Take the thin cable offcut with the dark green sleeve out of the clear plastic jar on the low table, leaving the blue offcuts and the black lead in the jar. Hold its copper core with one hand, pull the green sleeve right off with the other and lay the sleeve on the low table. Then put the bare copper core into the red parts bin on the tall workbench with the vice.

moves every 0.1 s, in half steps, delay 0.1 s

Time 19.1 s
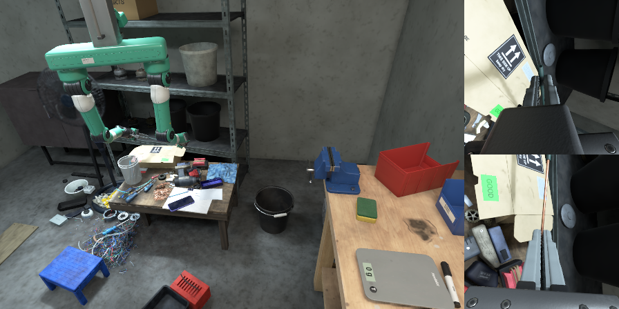C534 R388764676465563569531438572002e395689586 L328752692545559567528420552006e301690595

L410484526
L429488521
L448492516
L470496510
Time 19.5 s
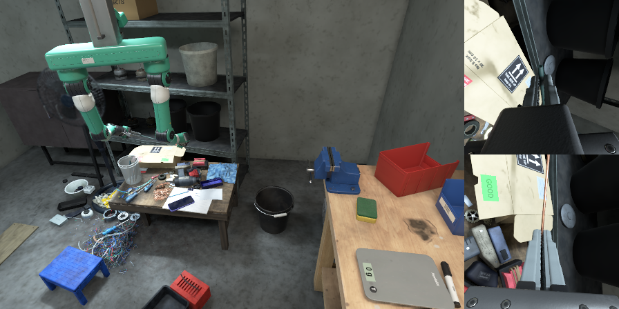C534 R388764676465563570531438572002e395689586 L315750696545559567528419552006e298689600

hold
hold
hold
hold
L506508492496500499500
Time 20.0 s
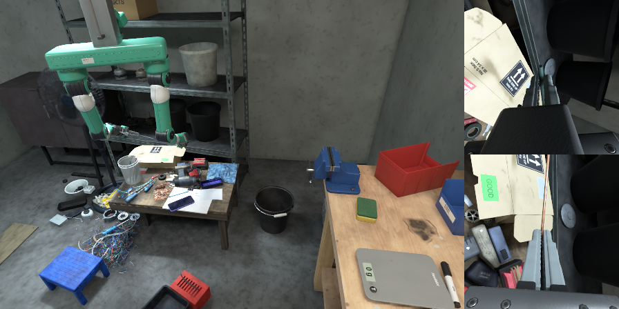C534 R388764676465563570531438572002e395689586 L312749697545559567529420552006e297689601

L516516481491502498500
L530534463485502498500
L542548446479504497500
L555564424470504495500
